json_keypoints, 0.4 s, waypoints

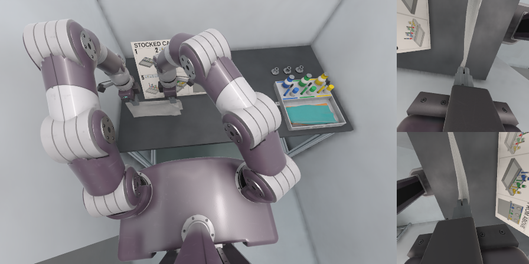R 468 68 190, -1 0 -100, 100 0 -1, 2. L 472 239 190, 0 -1 -100, -100 1 0, 2. Base. Head -6 66. Camera 3 0 854, 40 -4 -91, -10 -100 0
{"right": {"points": [469.3, 67.5, 310.2, 456.8, 67.7, 190.3, 479.2, 67.6, 190.1]}, "left": {"points": [472.0, 239.8, 310.0, 461.0, 239.0, 190.0, 482.9, 238.8, 190.0]}, "base": [0.0, 0.0, 0.000], "head": [-0.099, 1.151]}

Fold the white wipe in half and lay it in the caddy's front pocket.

{"right": {"points": [468.3, 65.1, 310.2, 455.2, 65.7, 190.2, 480.8, 65.8, 190.1]}, "left": {"points": [472.0, 236.9, 310.4, 461.9, 237.1, 190.4, 482.4, 237.0, 190.4]}, "base": [0.0, -49.5, -0.002], "head": [-0.092, 1.143]}
